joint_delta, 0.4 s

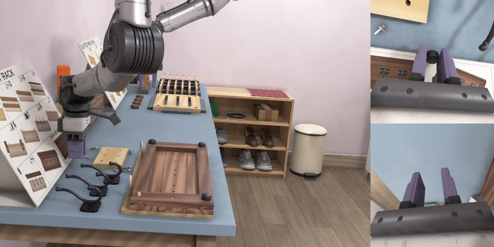R joints -60 24 -6 127 7 -64 111, 20 -290 179, 0 0 -100, 100 0 0, 31. L joints -8 19 -55 91 4 -71 56, 174 88 49, 0 0 -100, 0 100 0, 21. Torso joints 761. Base. Camera -96 1296 462, -1 -97 -25, -100 0 6

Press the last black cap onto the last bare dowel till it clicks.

L423602520654497470515479 B500500500
